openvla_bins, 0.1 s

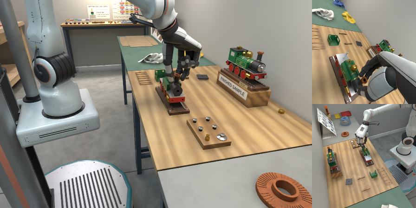R 77 -104 750, 0 88 48, 69 -35 64, 28, tips 21 42 177, 33 91 178, 9 91 178, -14 57 94, -30 55 84. Base. Camera 1260, 1 -88 -48

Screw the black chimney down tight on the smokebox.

129 128 128 129 103 114 53 128 128 128 128 128 128 128 128 128 128 128 128 128 128 128 128 128 128
